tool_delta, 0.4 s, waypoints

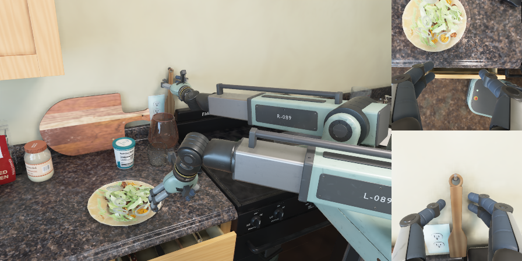R -86 434 1352, -42 -1 91, 91 0 42, 42, tips 0 -30 145, 12 29 146, -12 29 147. L -38 576 709, -21 90 38, 91 4 41, 85, tips 0 52 145, 12 -51 147, -12 -50 146. Camera 707, 2 45 89, 100 -5 0

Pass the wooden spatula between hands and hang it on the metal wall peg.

R504500474500500500537t500481500i500519500m500519500 L500500500500500500501t500500500i500500500m500500500
